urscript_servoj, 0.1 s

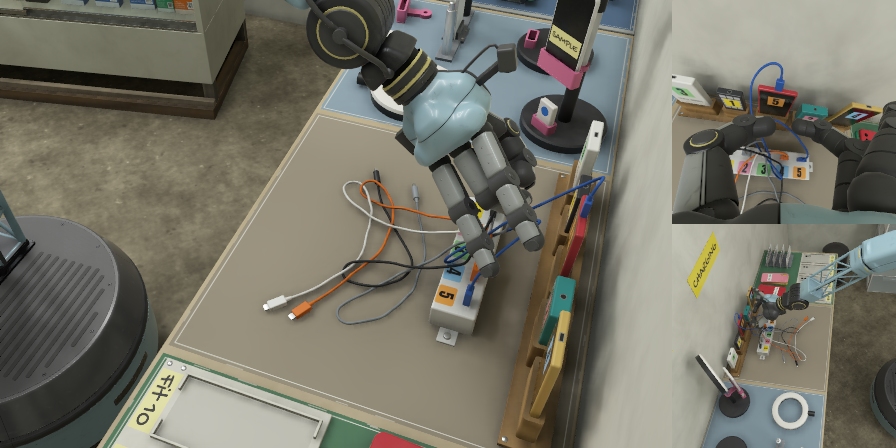R joints -8 51 -11 86 -4 -9 94, 1040 -2 175, 79 -6 -61, 4 -99 15, 18, tips 0 -22 158, 30 125 157, 0 20 160, -30 121 160. Torso joints 521. Camera 1022 -598 721, -23 64 -73, 94 33 -1
servoj([-0.1455, 0.8861, -0.1922, 1.5036, -0.0778, -0.1528, 1.6402])
rq_move(224)
set_thumb([0.000, -0.022, 0.158])
set_index([0.030, 0.125, 0.157])
set_middle([0.000, 0.020, 0.160])
set_ring([-0.030, 0.121, 0.160])
set_torso([0.521])

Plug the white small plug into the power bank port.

servoj([-0.0782, 0.8395, -0.1150, 1.5247, -0.1644, 0.0133, 1.5734])
set_index([0.030, 0.124, 0.157])
set_ring([-0.030, 0.124, 0.157])
